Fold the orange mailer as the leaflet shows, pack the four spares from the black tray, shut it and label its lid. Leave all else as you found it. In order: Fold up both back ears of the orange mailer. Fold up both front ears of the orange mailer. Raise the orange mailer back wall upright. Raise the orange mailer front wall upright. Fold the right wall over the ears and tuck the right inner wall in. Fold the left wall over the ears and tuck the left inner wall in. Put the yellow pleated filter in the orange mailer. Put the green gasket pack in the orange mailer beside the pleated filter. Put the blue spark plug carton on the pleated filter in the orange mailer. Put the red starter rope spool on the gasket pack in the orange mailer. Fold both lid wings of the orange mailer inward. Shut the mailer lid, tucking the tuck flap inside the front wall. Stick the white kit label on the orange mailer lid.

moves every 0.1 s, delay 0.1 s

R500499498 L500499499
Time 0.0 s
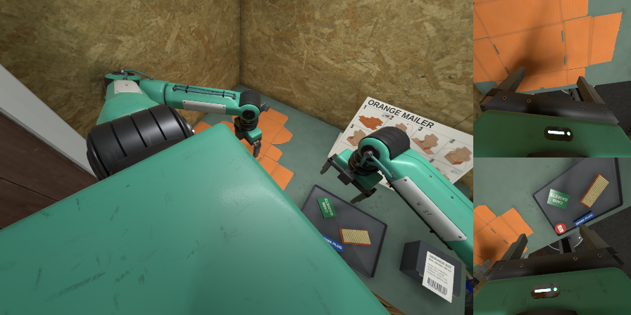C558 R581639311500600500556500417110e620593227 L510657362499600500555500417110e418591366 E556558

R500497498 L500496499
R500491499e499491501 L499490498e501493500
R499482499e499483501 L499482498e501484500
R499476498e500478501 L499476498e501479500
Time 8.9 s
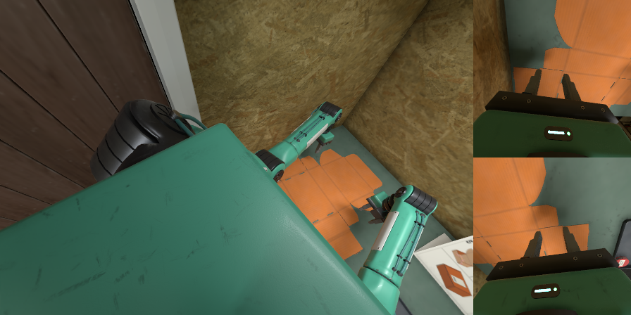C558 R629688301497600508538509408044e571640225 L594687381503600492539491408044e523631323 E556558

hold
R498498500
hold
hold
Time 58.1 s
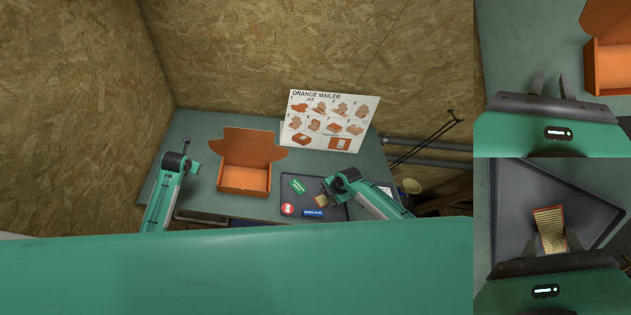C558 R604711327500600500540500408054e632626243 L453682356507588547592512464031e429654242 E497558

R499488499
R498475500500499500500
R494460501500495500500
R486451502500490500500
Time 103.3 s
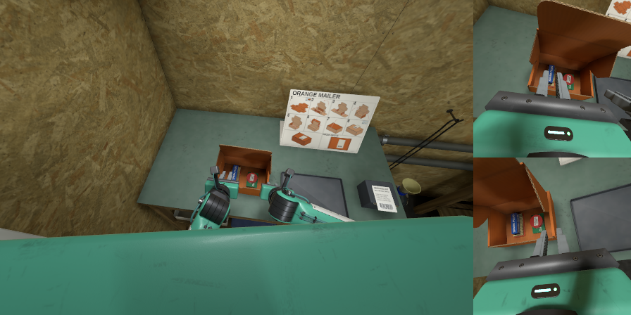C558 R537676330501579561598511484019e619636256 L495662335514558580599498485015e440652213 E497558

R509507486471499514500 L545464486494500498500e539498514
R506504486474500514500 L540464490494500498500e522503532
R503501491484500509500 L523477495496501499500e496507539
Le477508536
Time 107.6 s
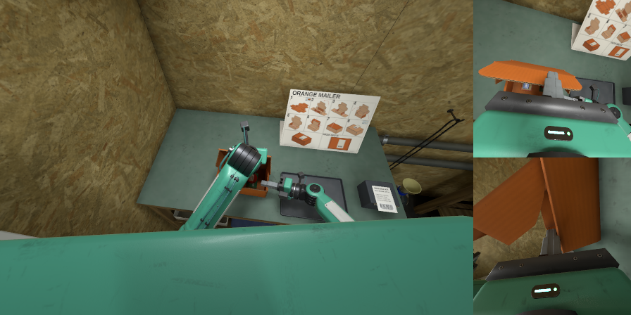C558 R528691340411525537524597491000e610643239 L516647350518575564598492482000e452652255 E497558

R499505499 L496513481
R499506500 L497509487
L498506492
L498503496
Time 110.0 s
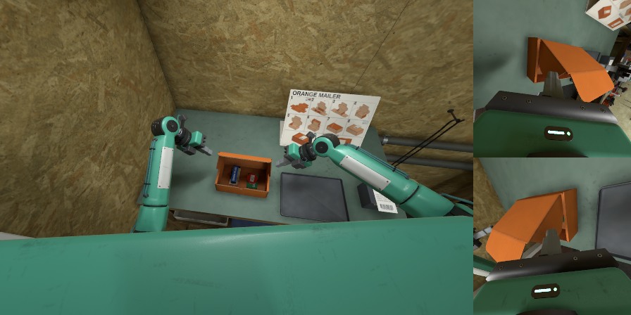C558 R543670350440579511578561486000e635616272 L474665359559581505580442484000e435649268 E497558

L500514501496501497500
L500508500
L499503500499500500500
hold
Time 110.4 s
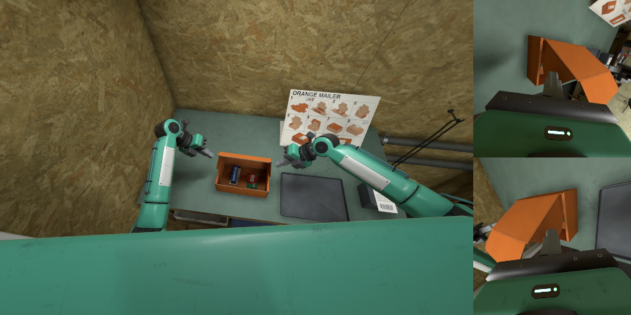C558 R543670350440579511578561486000e635616272 L475670359562578499577438486000e435649269 E497558

hold
hold
R491502493 L505503491
R484505489 L511506485
R484503493 L513503489
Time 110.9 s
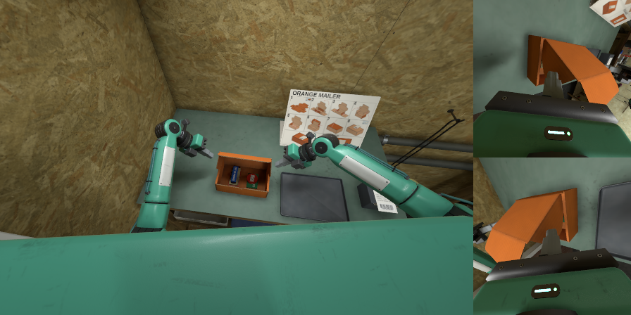C558 R541671349440579511578561486000e634617272 L475671358562579499578439486000e435649268 E497558

R488499500 L510499496
R492498502 L506499499
R495500500 L503501499
R497502497 L500503496
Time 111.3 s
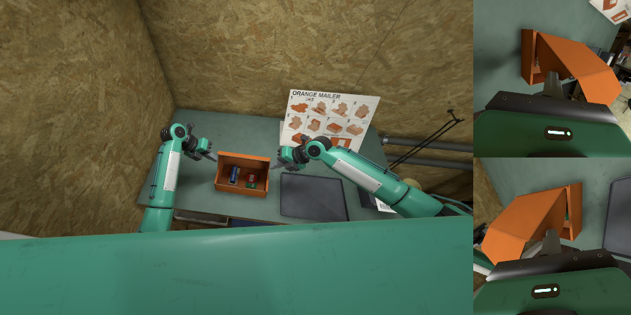C558 R537672349440579511578561486000e631619273 L480672356562579499578439486000e437650266 E497558

R497504493 L499505493
R497509490 L499509490
R496513487 L498514487e502504487
R496517485 L498518485
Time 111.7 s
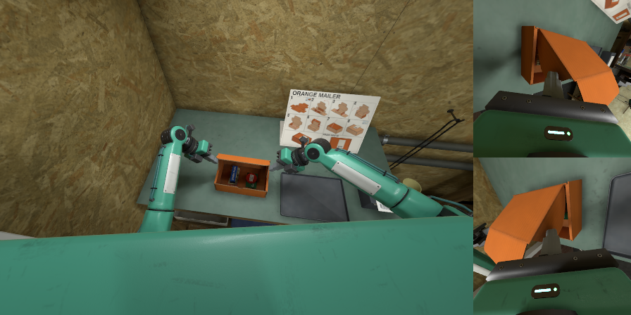C558 R536674346440579511578561486000e632620272 L480674354562579499578439486000e437651264 E497558

R496520485 L498520486
R496523487 L498522487
R496523489 L498523489
R497520491 L498521492
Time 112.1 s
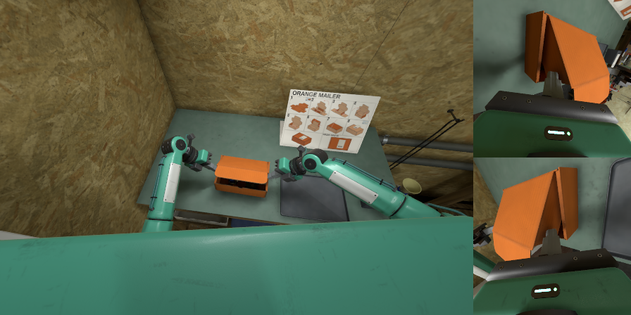C558 R535682341440579511578561486000e631622268 L479682349562579499578439486000e437653257 E497558

R497517493 L499517494
R498512496 L499510496
R498506497 L500505498
hold
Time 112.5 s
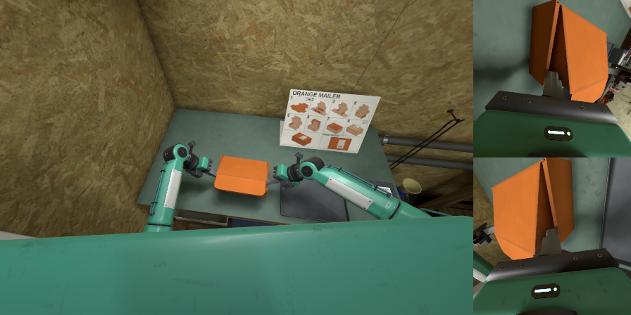C558 R535689339440579512578562486000e629624266 L478690346562579499578439486000e436653254 E497558

R498501498
hold
hold
R498492501 L498491502
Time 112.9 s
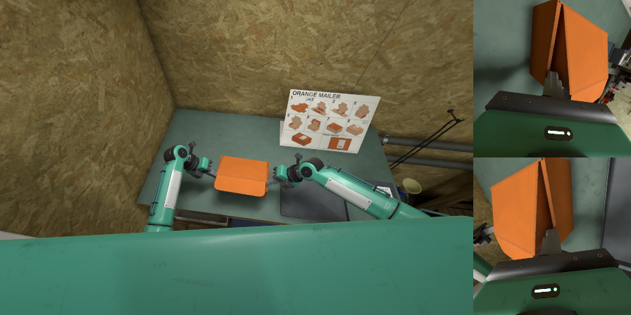C558 R534690339440579512578561486000e629625266 L478690346562579499578439486000e436653254 E497558

R497483503 L498483505
R498478506 L499479507
R499477508 L500478508
R500477510 L501478510
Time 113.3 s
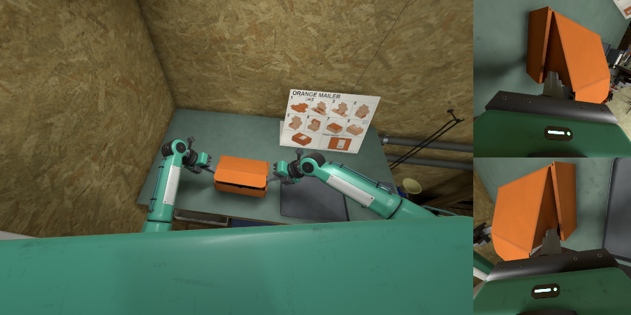C558 R534683341440579511578561486000e630623267 L478683349562579499578439486000e436653257 E497558

R501478511 L501479511
R505481510 L498482511
R508486506500500501500 L493485510501500500500
R510495498501501506500 L488482506503499502500
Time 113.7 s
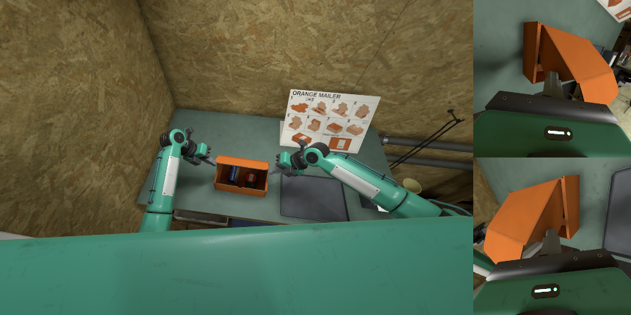C558 R536675345440579511578561486000e631621270 L478675354562579499578439486000e436651263 E497558

R511505491503503512500 L485476501506498504500e496501499
R506511486505506517500 L488465496510497506500e498502493
R500513484506507521500 L493457493513496508500
R496514484507507522500 L497454493514495509500
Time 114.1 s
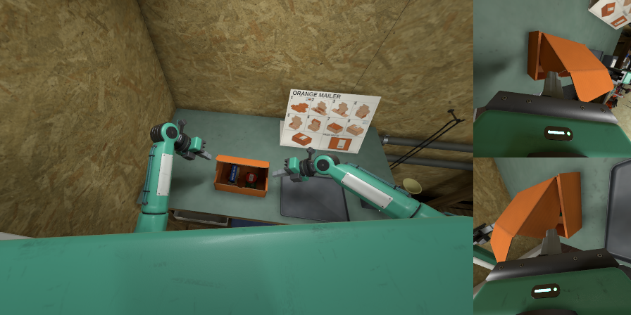C558 R540678341426565519563576485000e635619261 L473663354556582511582446482000e435651262 E497558

R496515485507508522500 L501456494514495509500
R496515486507508522500 L516467493515495510500
R498513486506507521500 L532481491515495510500
R499508490504505514500 L543492490514495509500
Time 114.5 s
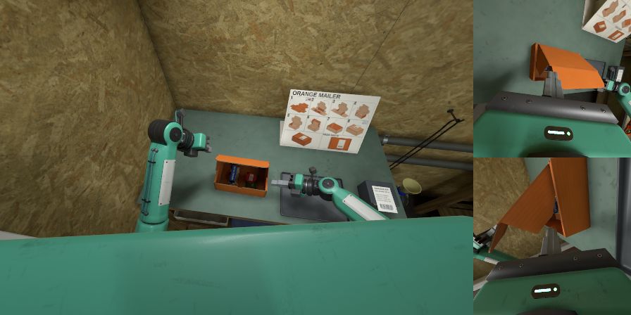C558 R539685336412535533533594488000e629630242 L478647352542585533591464479000e435652260 E497558

R499502495503502506500 L547499490513496508500
R499499499 L549503491513496508500
R499500500500500500500 L548504492512496508500
L543503491511496507500
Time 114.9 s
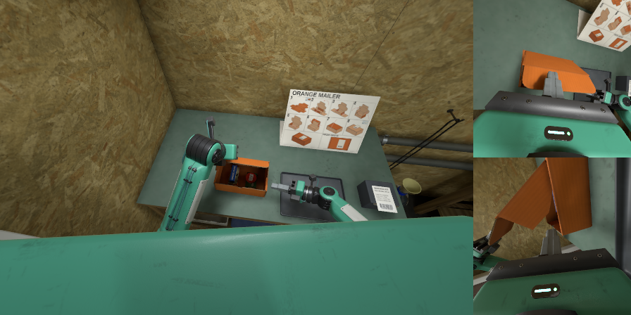C558 R539686334411526537524597490000e620636235 L498647348528580552596480480000e443653253 E497558

L536501492510497506500
L525501493507498504500
L516500495505499502500
L508500498503499501500
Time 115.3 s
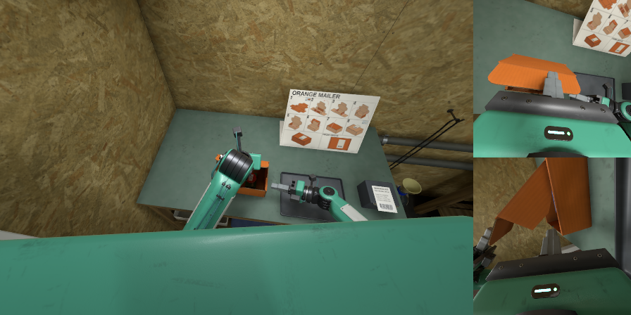C558 R538687334411526537524597490000e620636235 L512647345519575563598490482000e450653249 E497558

L503500499
L501500498
hold
hold
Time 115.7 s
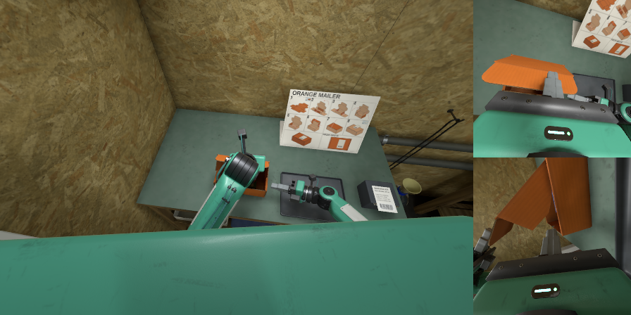C558 R538687334411526537524597490000e620636235 L514648345519574565598491482000e452653248 E497558

L499499499
R498499500
R490502504 L499500499
R482505508 L498502499
R478506510 L498503498
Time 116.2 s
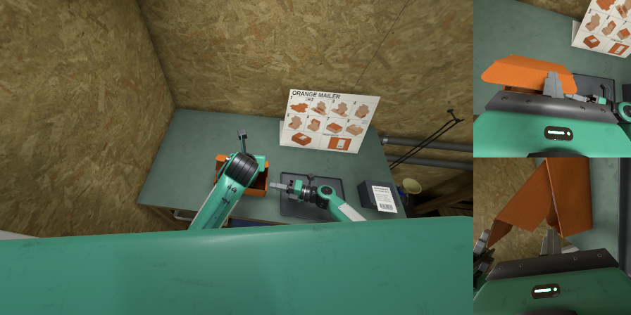C558 R536687336411526537524597490000e619636236 L514648345519574565598491482000e452653248 E497558

R478506509 L498503497
R483508506 L498506494499500501500
R490507503 L497510489498500501500
R495507500 L497514484497500500500
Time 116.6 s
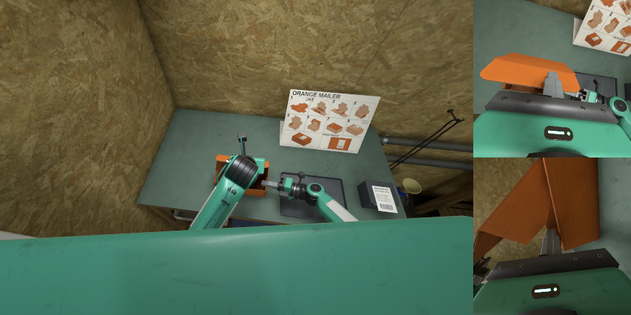C558 R528691339411526537524597490000e613641240 L514651343518575564598491482000e452653246 E497558

R498506499 L496515482496500500500
L496516482495501501500
L496515486495501501500
L497510491496500501500
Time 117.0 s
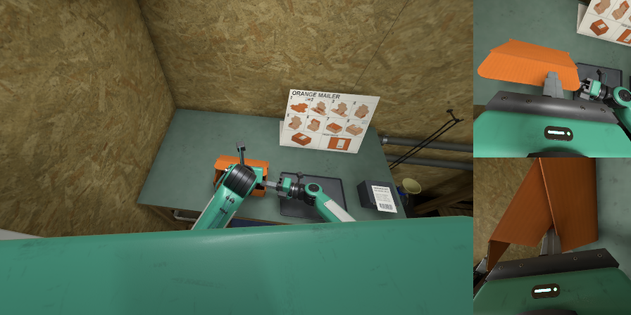C557 R528692340411526537524597490000e611642242 L513657337518579559598491482000e449654241 E497558

L498505495
hold
hold
hold
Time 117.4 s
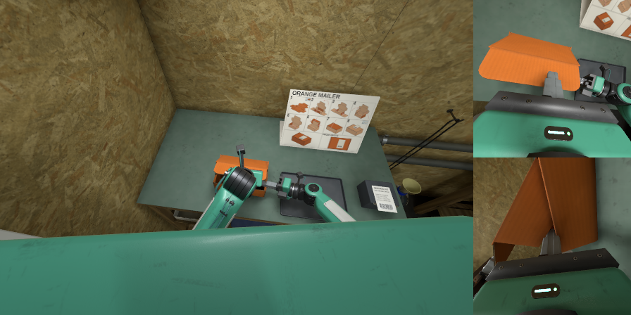C558 R528692340411526537524597490000e611642242 L512659335517580557598492482000e449654239 E497558

L497508496497501500500
L495518494495501500500
L496527497495501501500
L498532502495500501500
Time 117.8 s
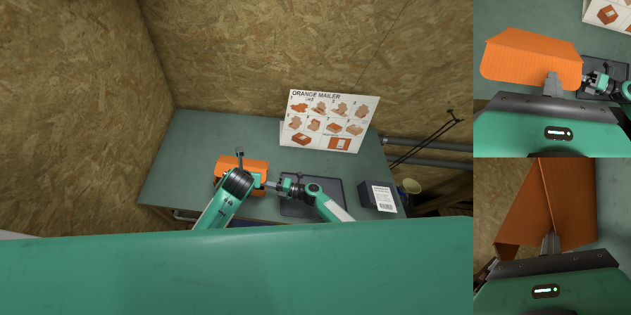C558 R528692340411526537524597490000e611642242 L512664334518583553598491482000e448654238 E497558

L499529508496500501500
L500520511497500501500
L500512509498500501500
L499506506
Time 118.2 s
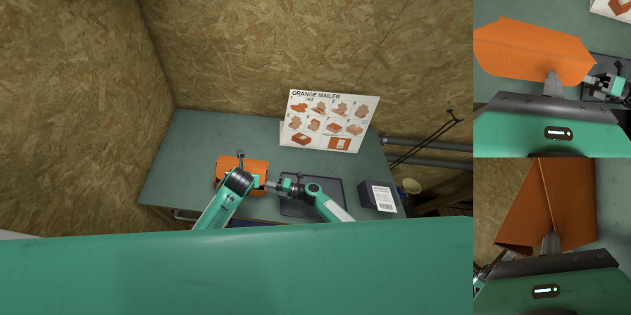C558 R528692340411526537524597490000e611642242 L512674337517586549598491482000e448654240 E497558

L499503503499500500500
L498502501
hold
hold
R503497496 L499498498
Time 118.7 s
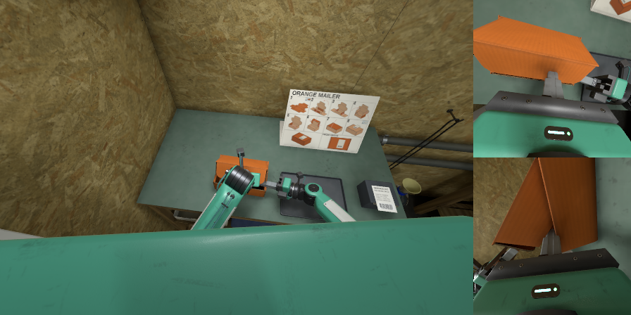C558 R528692340411526537524597491000e611642242 L512675338517586548598491482000e448654241 E497558

R509492494 L499495497
R520487493 L499495497
R527485494499500497500e527483497
R523483512498497492500e532478522
